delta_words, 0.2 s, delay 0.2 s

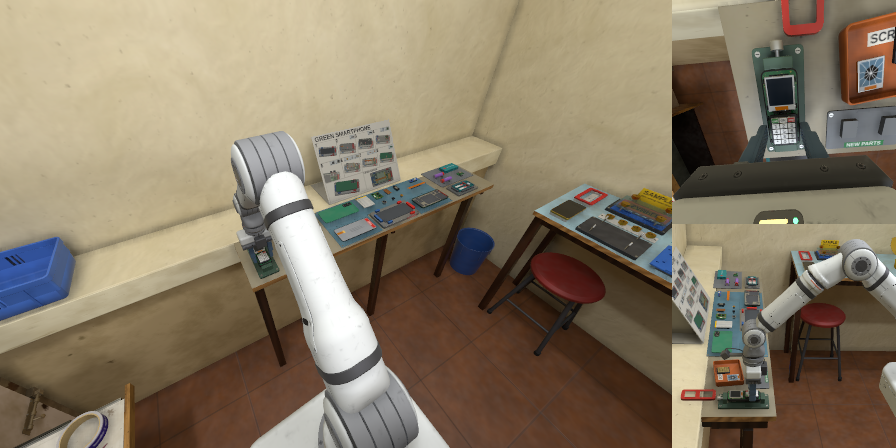R -251 668 608, 0 100 -1, 86 0 51, 46. Camera 712, 0 65 76, 100 0 0

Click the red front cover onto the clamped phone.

R left 13 up 18 away 39 open 14
